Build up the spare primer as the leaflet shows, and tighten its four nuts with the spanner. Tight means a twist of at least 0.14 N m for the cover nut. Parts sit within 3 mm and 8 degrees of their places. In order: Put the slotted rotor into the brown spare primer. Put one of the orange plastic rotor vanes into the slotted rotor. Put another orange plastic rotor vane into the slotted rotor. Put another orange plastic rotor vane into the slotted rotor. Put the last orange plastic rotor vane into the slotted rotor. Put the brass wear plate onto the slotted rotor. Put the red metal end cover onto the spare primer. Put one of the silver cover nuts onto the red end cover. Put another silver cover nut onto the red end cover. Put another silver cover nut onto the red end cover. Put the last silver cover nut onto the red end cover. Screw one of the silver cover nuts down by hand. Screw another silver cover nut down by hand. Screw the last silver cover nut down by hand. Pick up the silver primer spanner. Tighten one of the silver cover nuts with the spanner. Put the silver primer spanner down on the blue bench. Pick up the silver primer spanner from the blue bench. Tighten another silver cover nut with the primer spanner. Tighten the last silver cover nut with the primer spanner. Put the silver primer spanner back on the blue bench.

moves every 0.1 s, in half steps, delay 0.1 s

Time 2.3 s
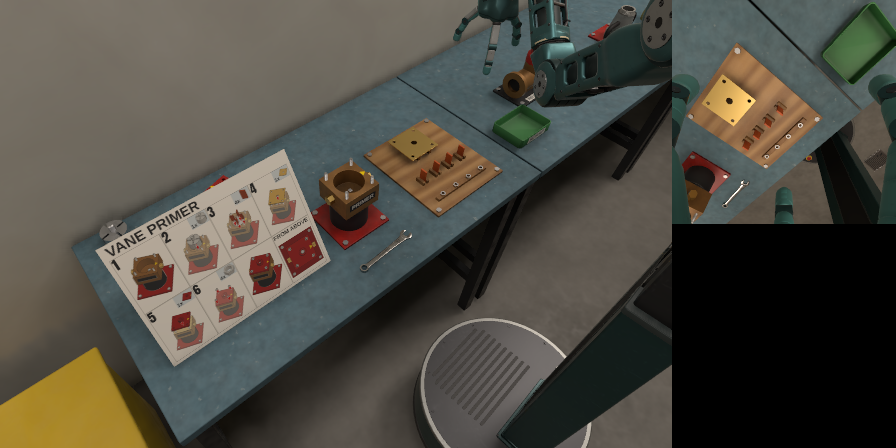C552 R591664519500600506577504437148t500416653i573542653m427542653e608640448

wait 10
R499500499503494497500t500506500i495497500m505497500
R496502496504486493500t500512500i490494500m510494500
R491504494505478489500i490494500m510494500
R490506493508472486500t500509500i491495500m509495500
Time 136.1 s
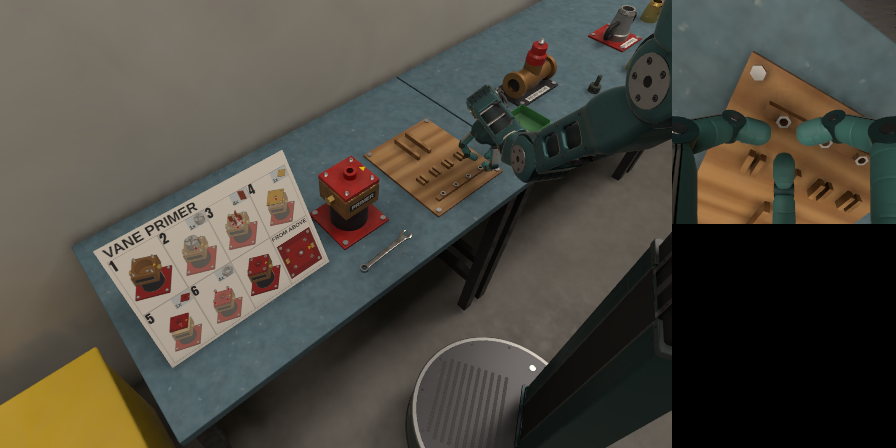C552 R595728483500600500422500437024t500479637i518510636m482510636e591652409

R500516500t500505500i497498500m503498500
R500532500499500498500t500506500i496498500m504498500
R499536498i496498500m504498500
R500528500t500505500i496497500m504498500
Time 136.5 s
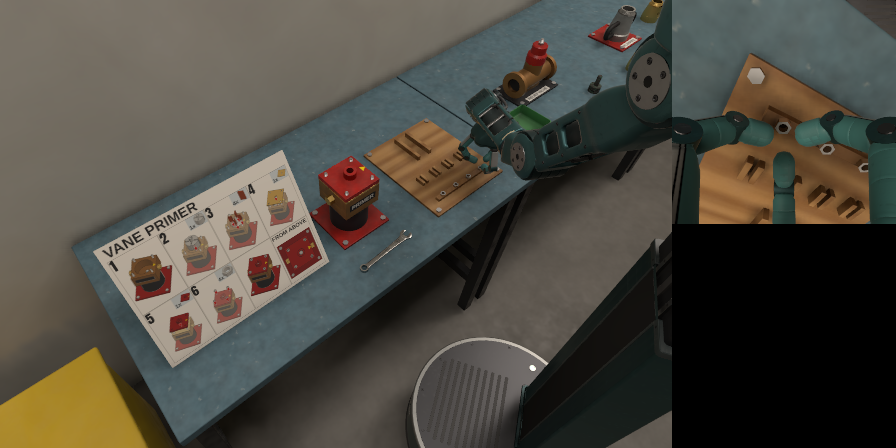C552 R595732483500600500422500437018t500484637i515509636m485509636e591651411

R500516500t500504500i496498500m504498500
Rt500504500i496497500m504498500
Rt500500499i499500500m504497500
Rt500501499i498499499m501499499
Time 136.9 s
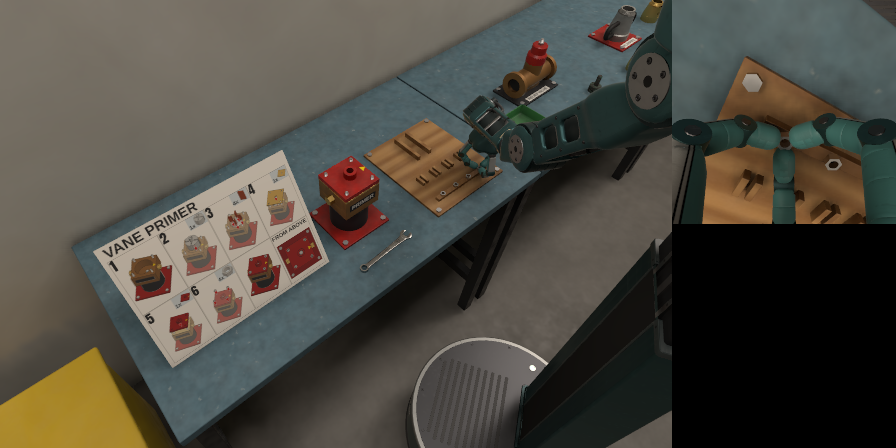C552 R595735483500600500422500437010t500488637i512507637m488507637e591650412

Rt500503497i496498496m504498496
Rt500503498i496498497m503498497
Rt500502499i497498498m502499498
R500496500
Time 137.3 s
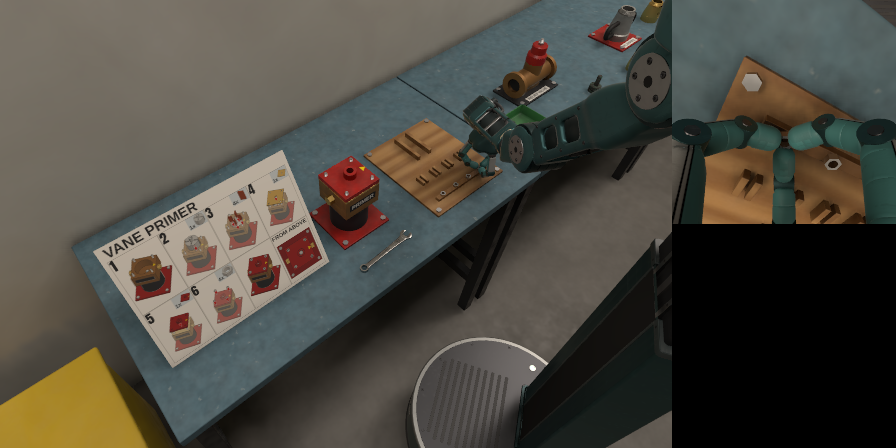C552 R595735483500600500422500437008t500488636i511507636m489506636e591650412

R497478499500496500500
R492458496500492500500
R467442491500486500500
R438434482500482500500
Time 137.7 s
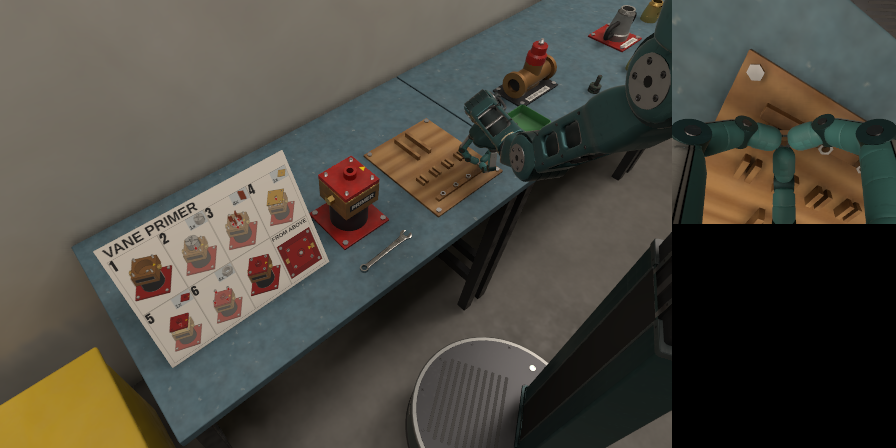C552 R592727482500600500426500433008t500488636i511506636m489506636e590653407

R416438475500478500500i497498498m502498498
R405448473498476501500t500502499m503498498
R399452473498476501500
R400452473500476500500
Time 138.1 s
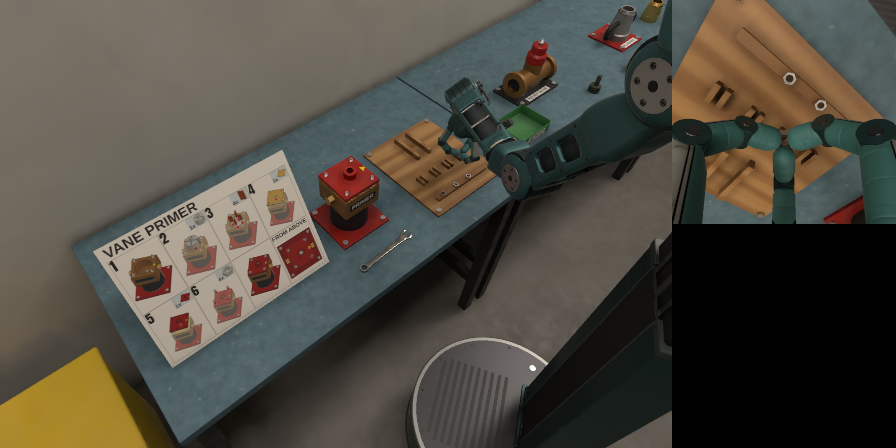C552 R569713476501600500441501420008t500488636i511506636m489506636e585656401

R402452472500476500500
R402454472498476501500
R401452475498478501500
R400452473498478501500t500501499i498498498m502499499
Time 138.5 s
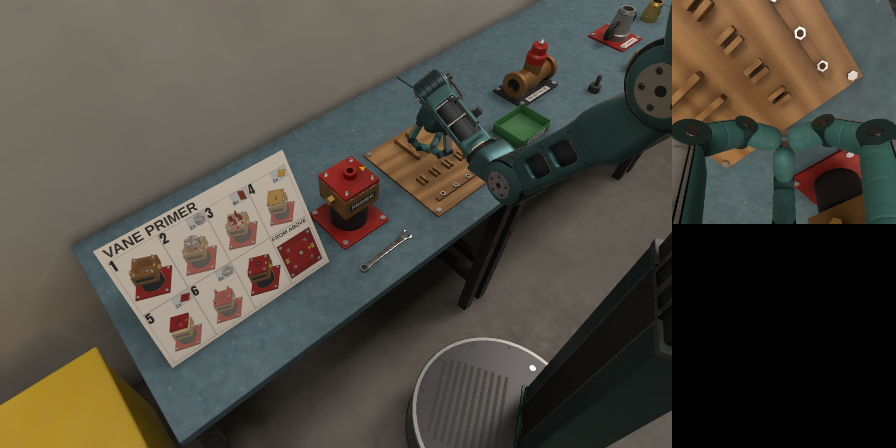C552 R551704470501600500454501411008t500488636i511506636m489506636e577655399

R401452475498476501500
R400454473498476501500
R400452473501476502500
R400452473501476502500
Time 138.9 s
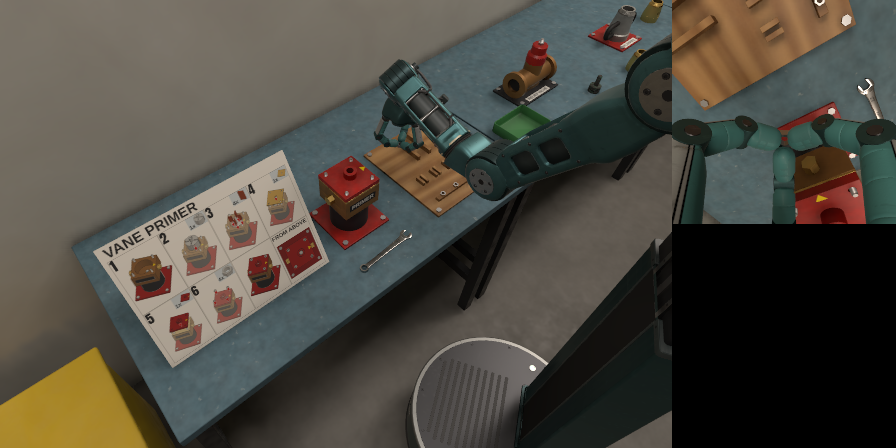C552 R529694464501600500470501405008t500488636i511506636m489506636e567651399

R400454473498476501500
R402464472498478501500
R414500476500478500500
R434536482500480500500
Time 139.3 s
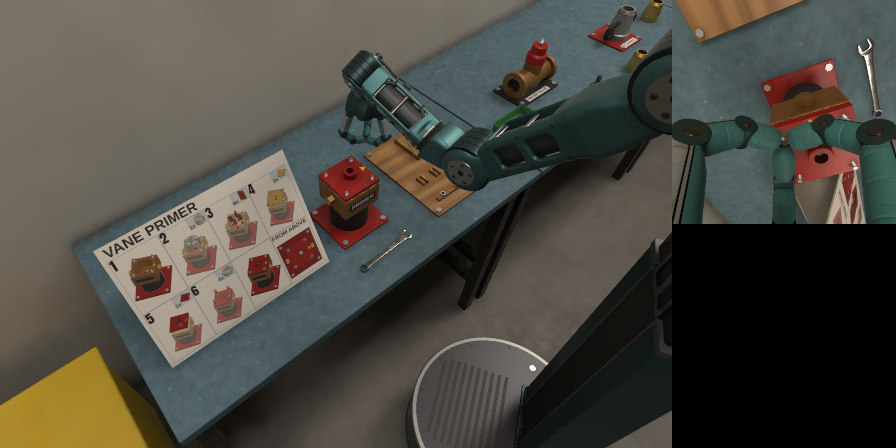C552 R509688459501600500487500401008t500488636i511506636m489506636e556644400

R464550490501484502500i498498498
R489542498501490502500i498498498m502498498
R500526500t500502499i497497498m503498498
Ri497497498
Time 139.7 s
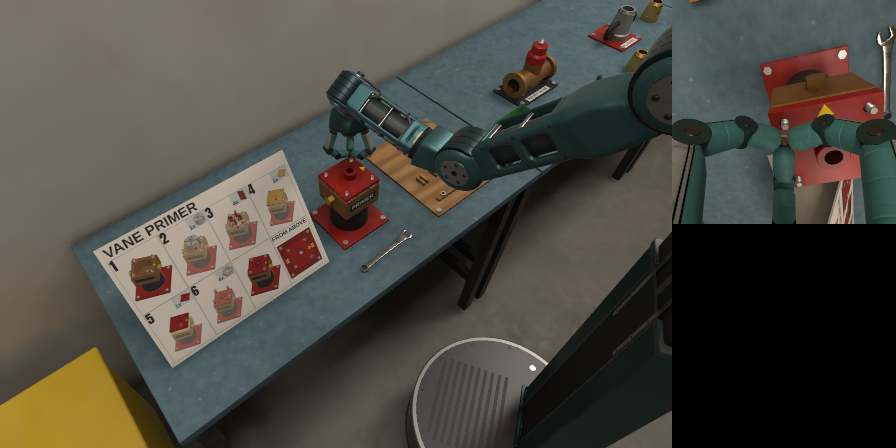C552 R504697457501600500495500400008t500488636i511506636m489506636e554644399

Ri497497498m503498498
Ri497497498
Ri497497498
R501504497i497497498
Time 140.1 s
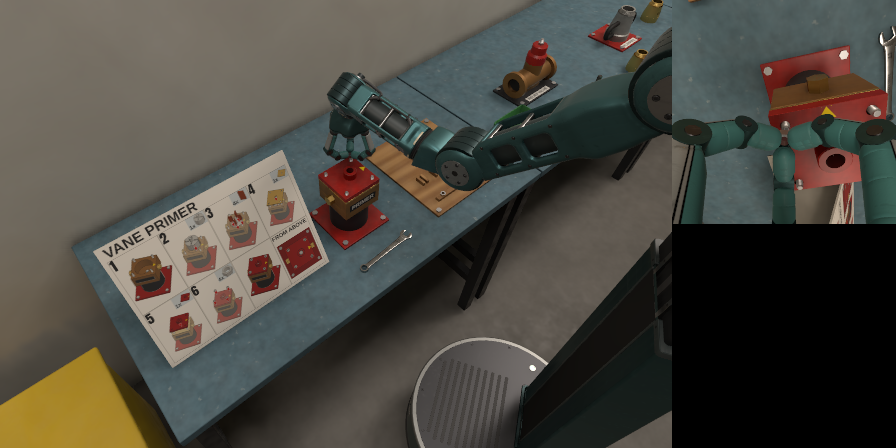C552 R504697457501600500495500400008t500488636i511506636m489506636e554644399

R503506497
R501508497
R500510500
R498508501
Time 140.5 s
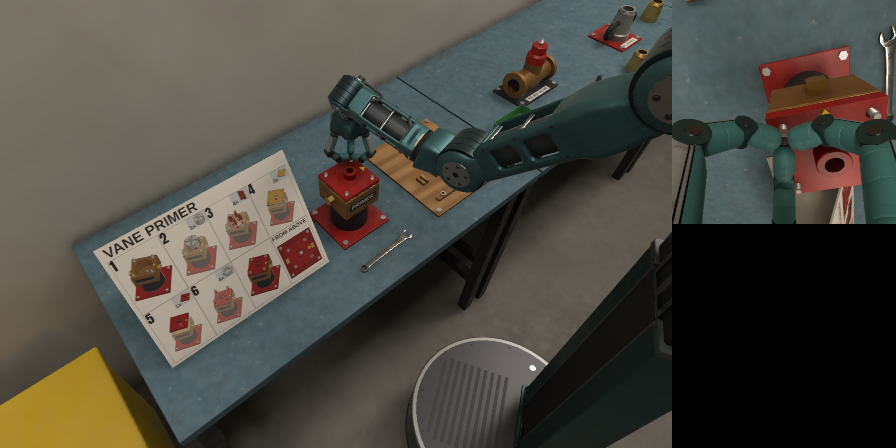C552 R504698457501600500495500400008t500488636i511506636m489506636e555645398

Ri497497497m503497497
R500506500i497497497m503497497
R501506497i497497497m503497497
Ri497497497m503497497
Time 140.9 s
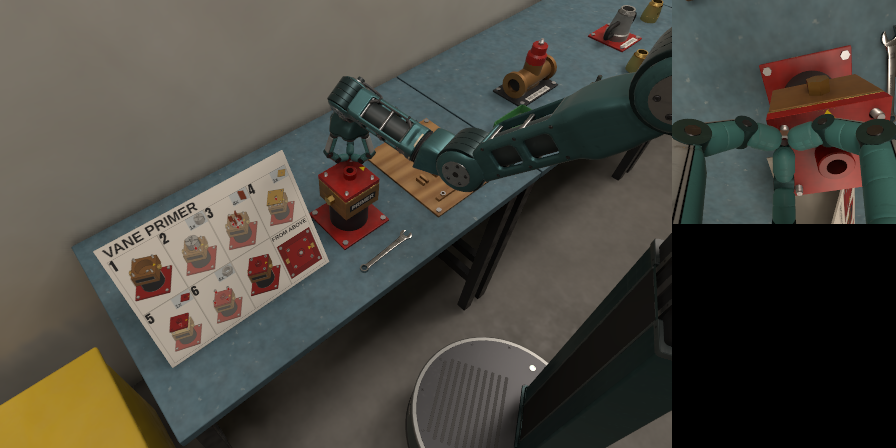C552 R504699457500600501495501400008t500488636i511506636m489506636e555644398

R504506499i497497498m503497497
hold
R503506501
hold
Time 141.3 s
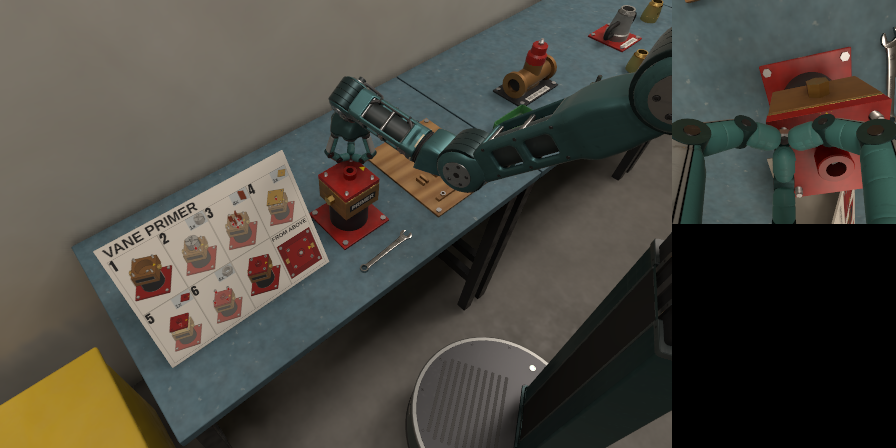C552 R504699457500600500495500400008t500488636i511507636m490506635e555645398

R499506498
hold
hold
R498500501500500500500
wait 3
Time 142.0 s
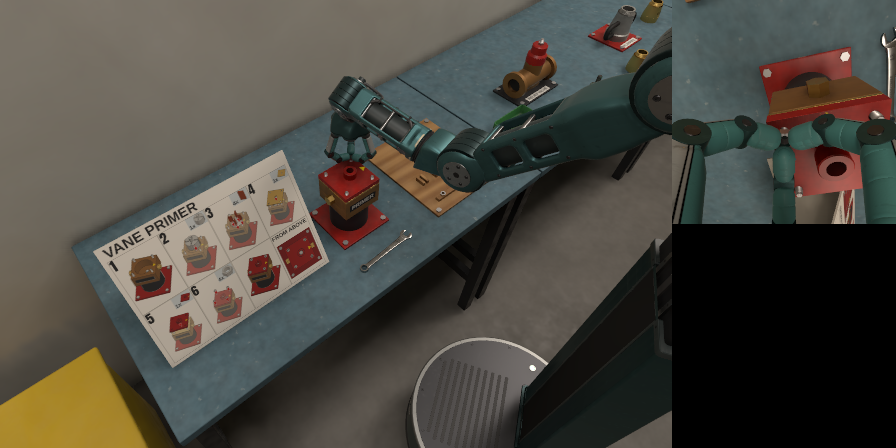C552 R504699457500600501495501400008t500488636i511507636m490506635e555645398

R500500500
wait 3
Rt500502499i497498498m502499499
R499504498t500501500i499499500m501500500
R499508498t500499500i501500500m499500500
R499508496498500501500t500498500i501501500m498501500
Rt500497500i502501500
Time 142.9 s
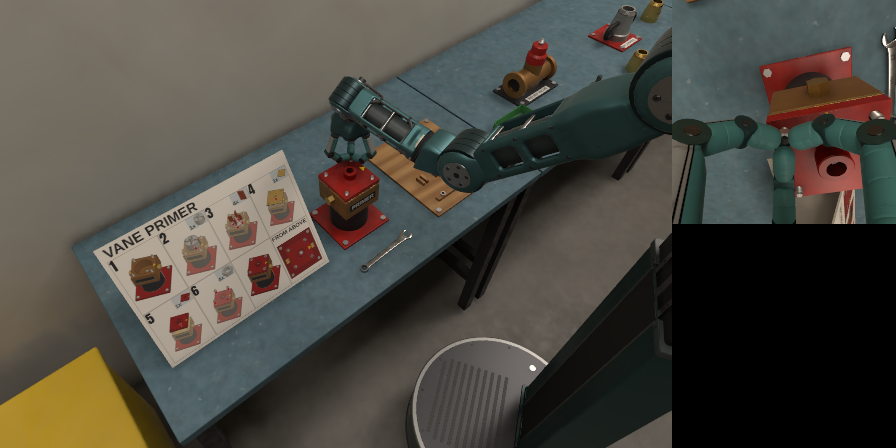C552 R504699457500600501495501400009t500488636i512507636m490506635e555645398

Rt500497501i503502500m497502500
Rt500493501i506503500m495503500
R500500500t500493501m495503501
hold
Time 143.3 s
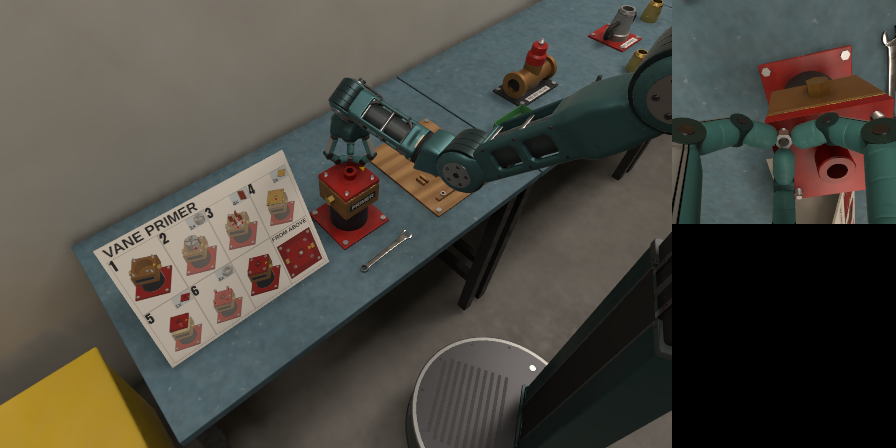C552 R504700457500600500495500400018t500482637i516509636m486508635e555645398

Rt500499500
hold
hold
R500496500
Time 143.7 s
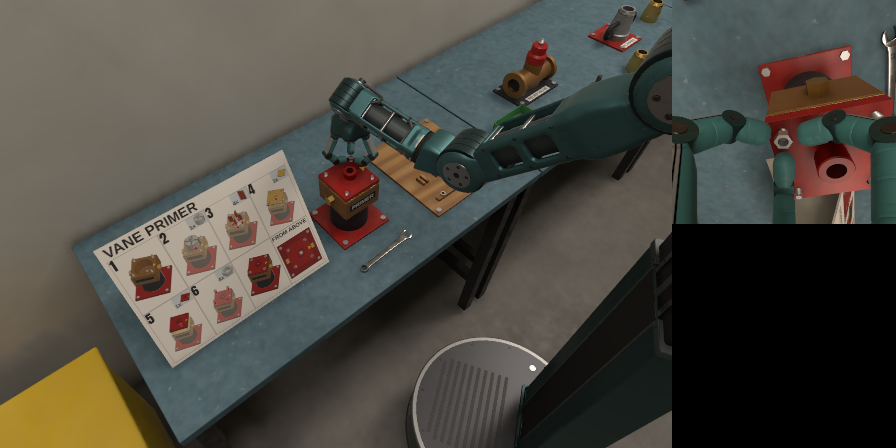C552 R504699457500600500495500400024t500480637i518510636m483510636e555645398

R500488500
R500480500
R500472500
R500466500
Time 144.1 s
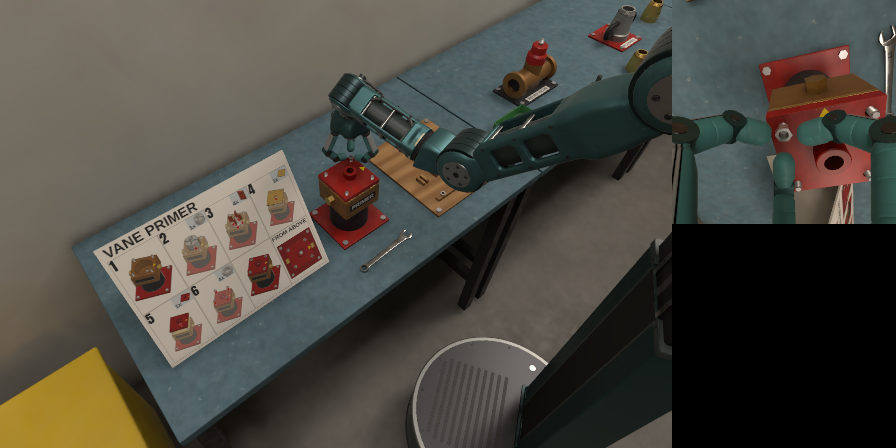C552 R504695457500600500495500400024t500480637i518510636m483510636e555645399

R504464500504504505500
R516468503510508509500
R545482507516514513500
R572494512519518517500
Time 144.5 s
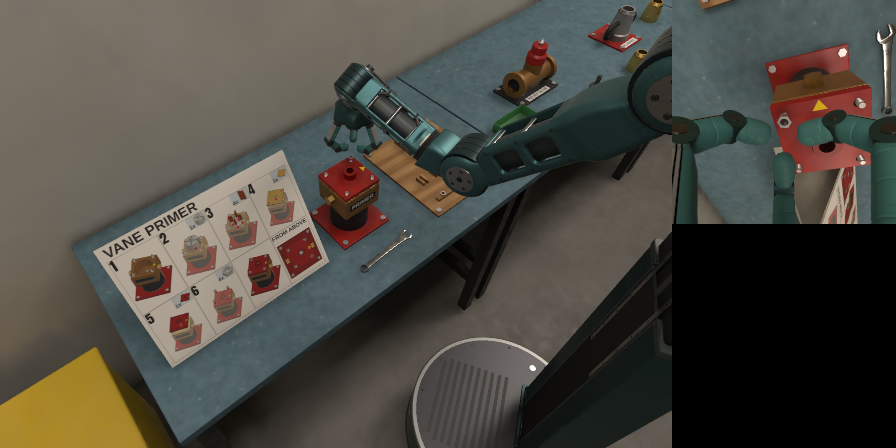C552 R508689458494600507489506401024t500480637i518510636m483510636e560649396

R591508516520522518500
R597518520521522518500
R599524521521524516500
R601524520517524513500
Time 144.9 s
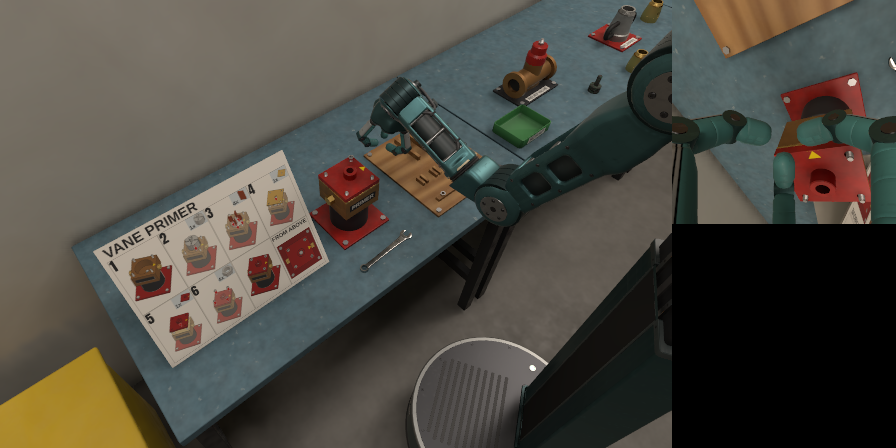C552 R528692462483596524471518406024t500480637i518510636m483510636e577659387

R604524521514526510500
R602522522511526507500
R602522522507526502500
R602524522501524497500
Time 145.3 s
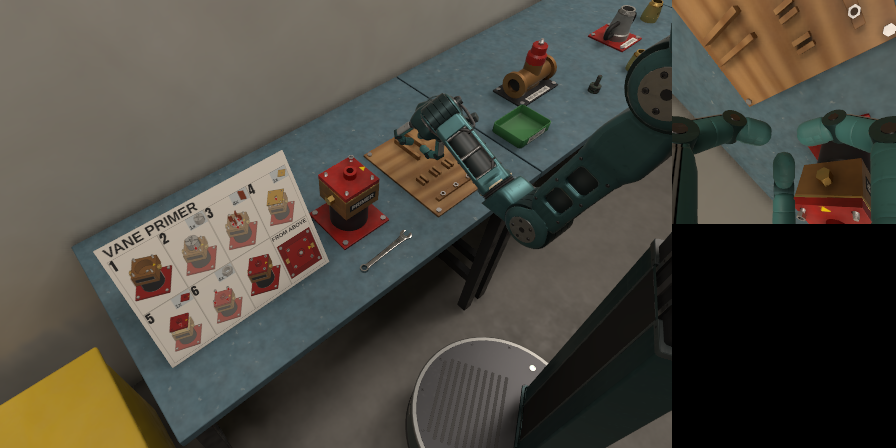C552 R551697467484592535453524415024t500480637i518510636m483510636e588663379

R600524523493524494500
R598526524487526494500
R594538523481526494500
R585552522476524494500
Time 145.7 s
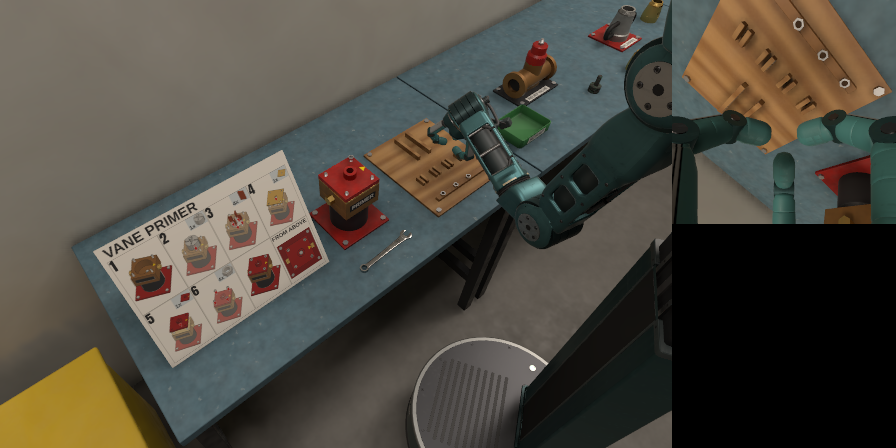C552 R572703472493596529439518423024t500480637i518510636m483510636e591663382

R568566518475524494500
R550576516473522495500
R532578512473520495500
R515572507475518496500
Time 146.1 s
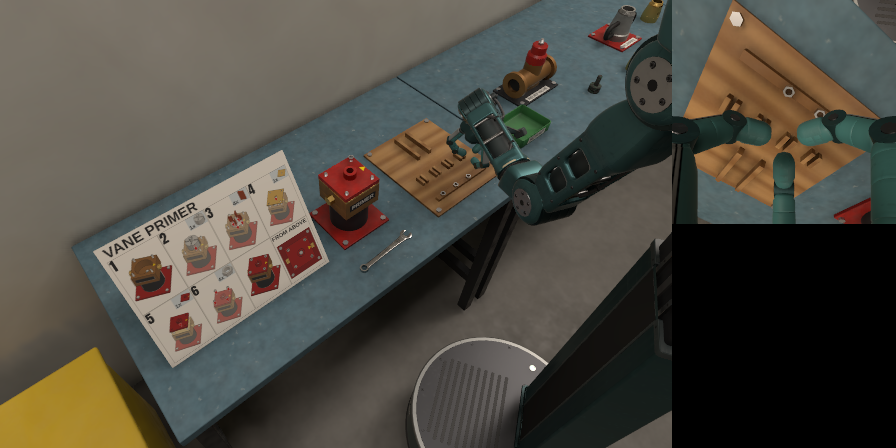C552 R584719475499600509427506432024t500480637i518510636m483510636e590659394

R507556502482514498500
R502536499491508499500
R501518497496502500500
R499504498
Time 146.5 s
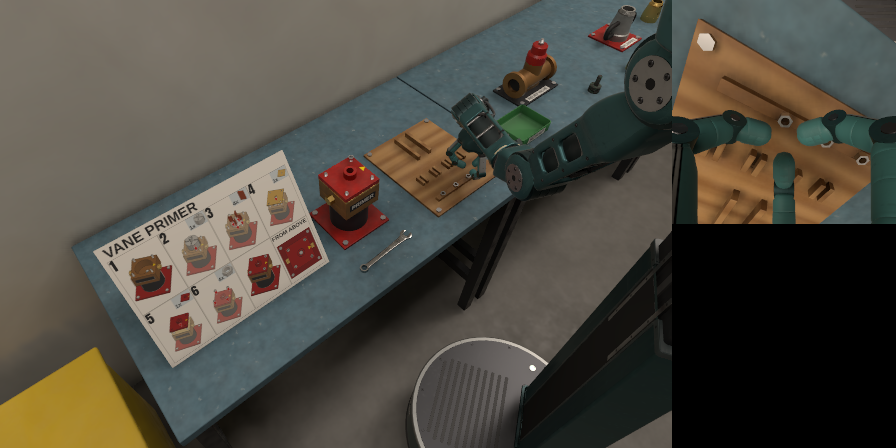C552 R585728475500600500423500437024t500480637i518510636m483510636e588656402

hold
hold
R499516498t500504500i497499501m502499501
R499530498t500506500i496498501m504498501
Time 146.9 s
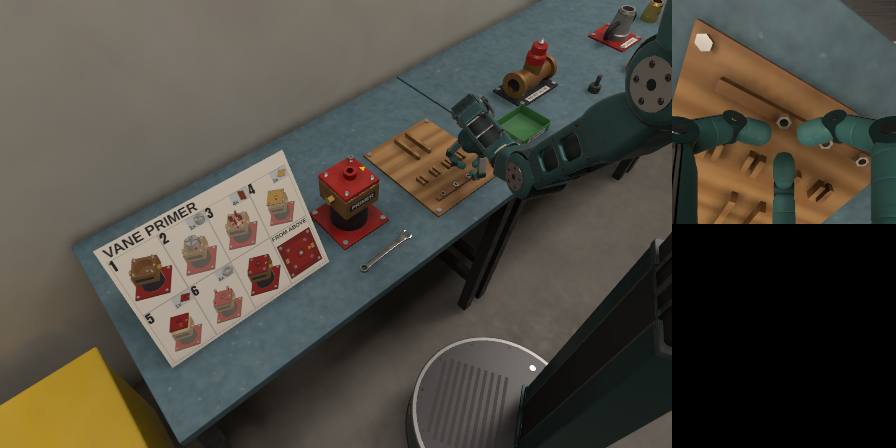C552 R585729475500600500423500437023t500480637i518510636m483510636e588656402

R500534500i496498500m504498500
R500528500t500505500i495497500m505497500
R500516500t500504500i495497500m505497500
Rt500504500i495497500
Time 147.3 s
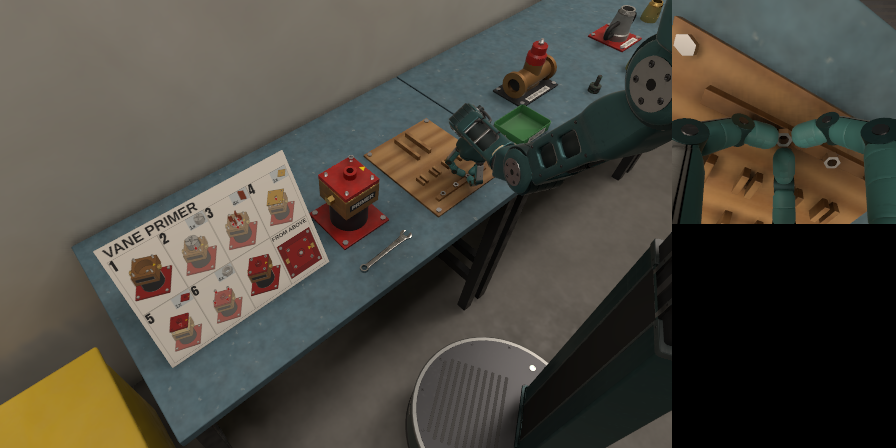C552 R585735475500600500423500437011t500487637i513507637m488507637e588654404

Rt500500499i499499499m501500499
Rt500501498i497498497m503498497
Rt500502497i495497495m505497495
Ri496497497m505497497
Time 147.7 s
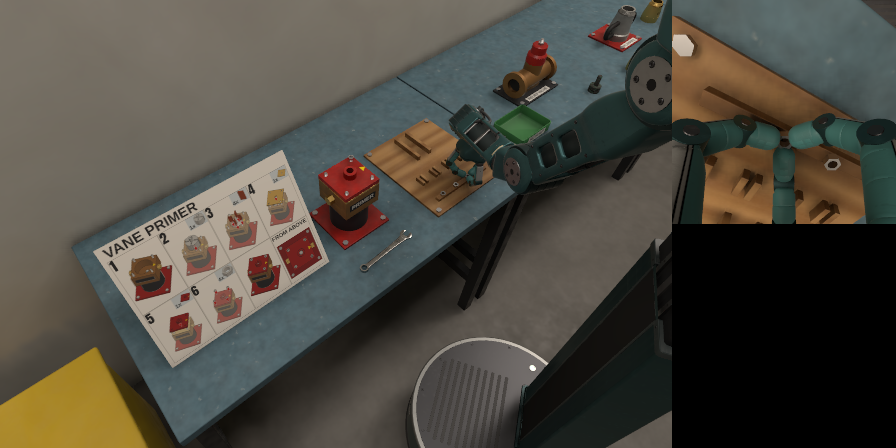C552 R585735475500600500423500437009t500487636i511507636m489506636e588654404

Rt500503499
R500496500m504498498
R500478500500498500500
R497456499500496500500
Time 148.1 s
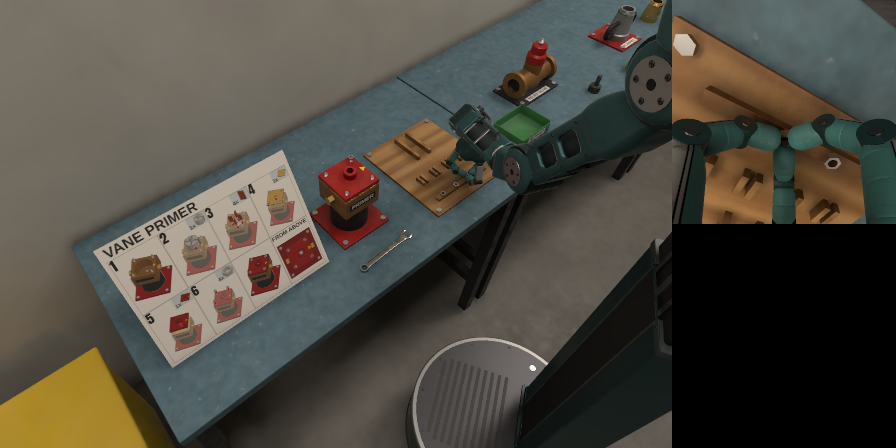C552 R585733475500600500423500436008t500488636i511506636m490506636e588655403

R492430496500494500500
R485412495500490500500
R471404491500486500500
R459404487500486500500
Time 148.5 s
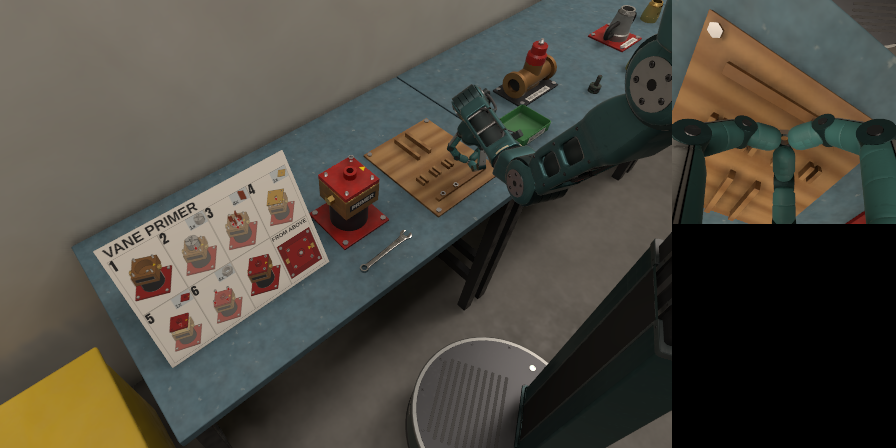C552 R582716474500600501428501431008t500488636i511506636m490506636e588657398

R443412483498486501500
R430424479497486499500
R418438475497486499500
R409452474500486500500
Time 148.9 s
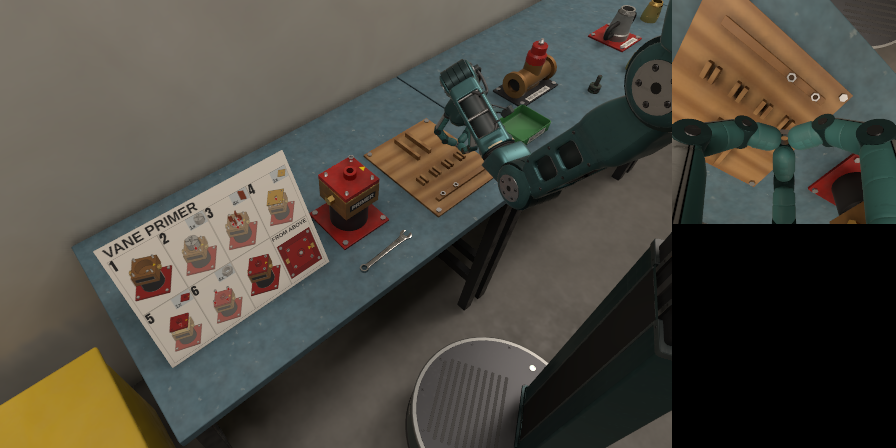C552 R567699469501600500435501424008t500488636i511506636m490506636e583657398

R402464470500486500500
R399472469498486501500
R399480469498486501500
R399482469498486501500
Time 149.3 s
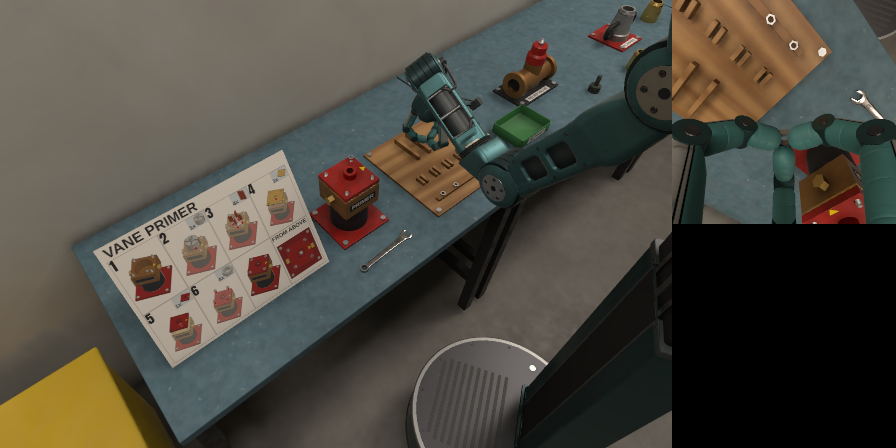C552 R546692463501600500444501417008t500488636i511506636m490506636e573654397

R399482469501486502500
R399480469501486502500
R398482467498486501500
R398480467498486501500
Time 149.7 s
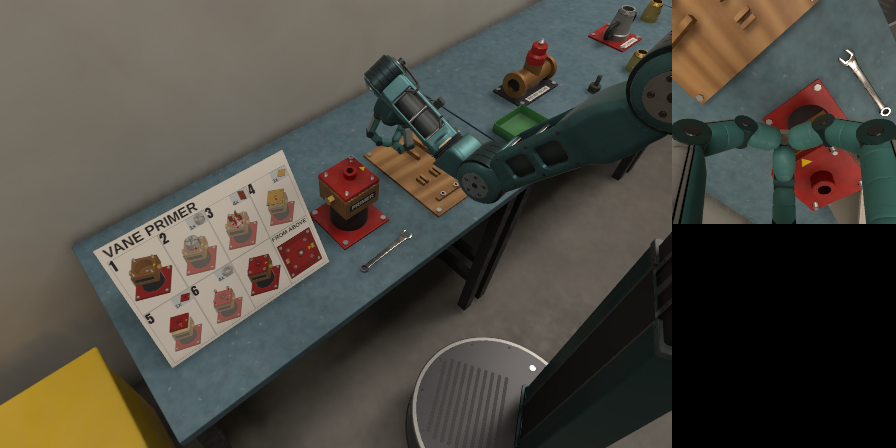C552 R521688455501600500454500411008t500488636i511506636m490506636e562649397

R399482469500486500500
R399482469501486502500
R399486469499486503500
R402498470498488501500
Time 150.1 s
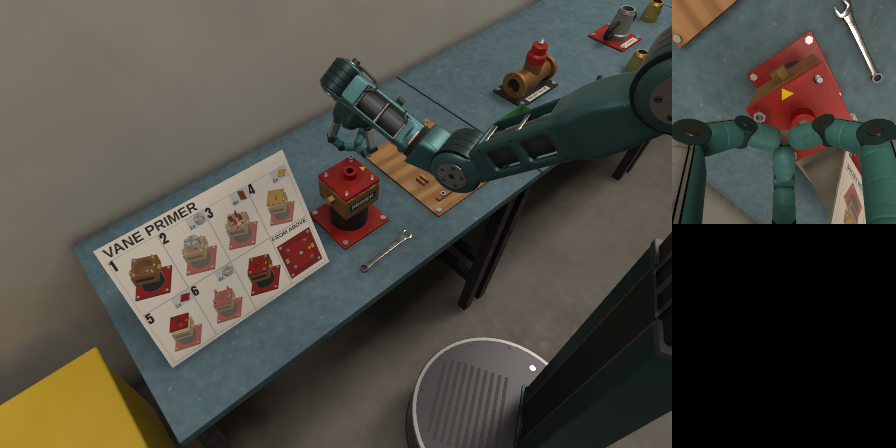C552 R502685449501600500463500407008t500488636i511506636m490506636e549641397

R421530476500488500500
R444556482501488502500
R473558491501490502500
R492544496
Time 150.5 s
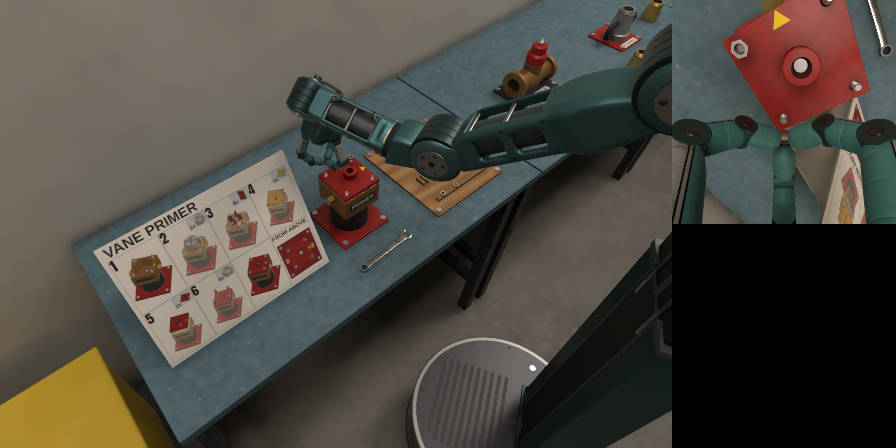C552 R489694444501600500471500404008t500488636i511506636m490506636e541634396

R500524500
hold
hold
hold
R503504501
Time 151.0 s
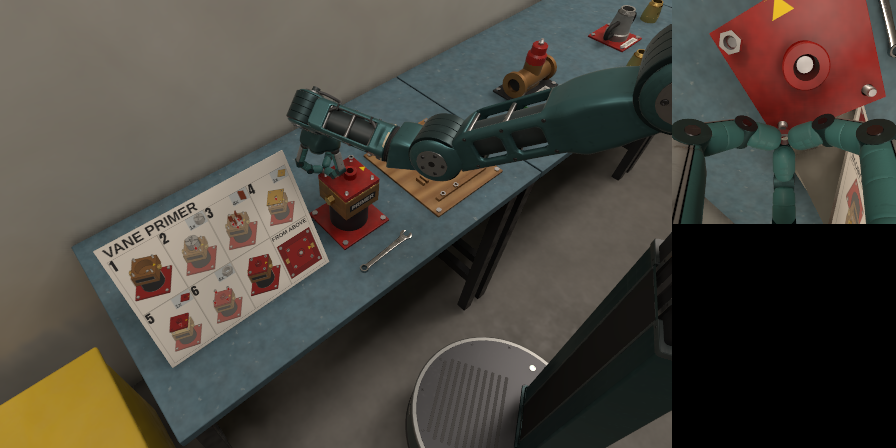C552 R489697444500600500471500404008t500488636i511506636m490506636e541635396

R503506503500498500500
R501510504
R501510502
R498506501t500503498i497497498m503497498
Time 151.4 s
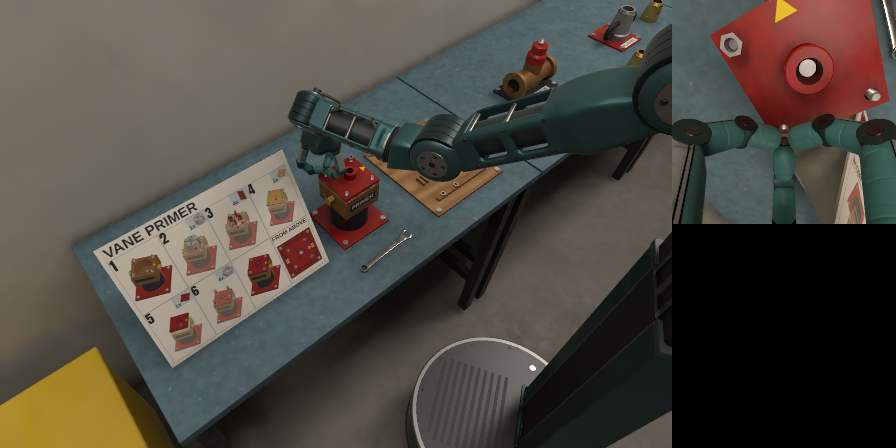C552 R489698445501600500472500404008t500488636i511507636m490506636e541635396

Ri497497498m503497498
R497504499i497497498m503497498
Ri497496498m503497498
R499504498i497496498m503497498
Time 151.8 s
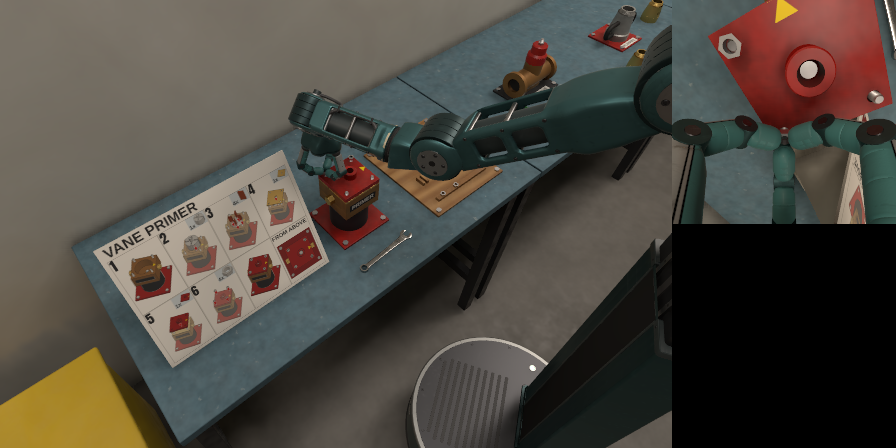C552 R489699445500600500472500404008t500488636i511507636m490506636e541634396

R501506497i497496498m503497498
R500506500i497496498m503497498
R501506502i497496498m503497498
R500506500i497496497m503497498
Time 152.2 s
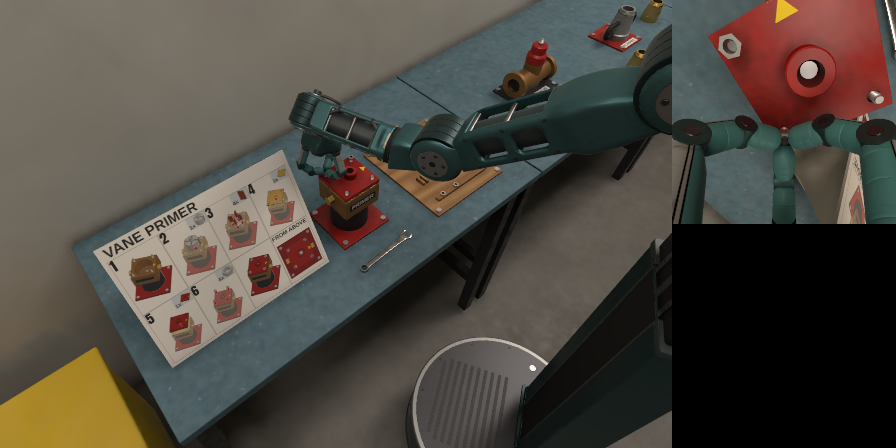C552 R489699445500600500472500404008t500488636i511507636m490506636e541635396

Ri497496498m503497498
Ri497496498m503497498
Ri497496498m503497498
Ri497496497m503497498
Ri497496497m503497498
R498502501i497496497m502497498
Ri497496498m502497498
Ri497496498m502497498
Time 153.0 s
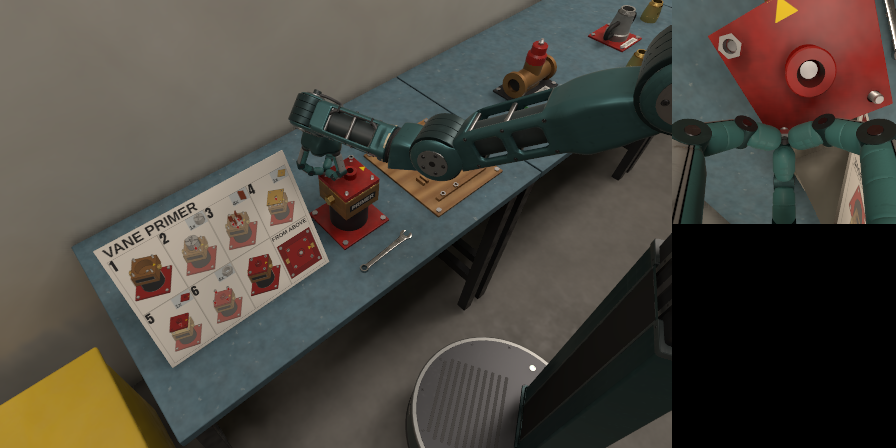C552 R489699445500600500472500404008t500488636i511507636m490506636e541634396

Ri497496497m502497498
Ri497496497m502497498
Ri497496497m502497498
R498500501i497496497m502497498
Ri497496497m502497498
Ri497496497m502498498
Ri497496497m502498498
Ri497496497m502498498
Ri497496497m502498498
Ri497496497m502498498
R500502500t500502499i498498499m501499499
R500504500t500501500i500499500m501500500
R500506500t500499500i501500500m499500500
Rt500498500i502501500m498501500
Rt500497500i503501500m497502500
Rt500496500i503502500m497502500
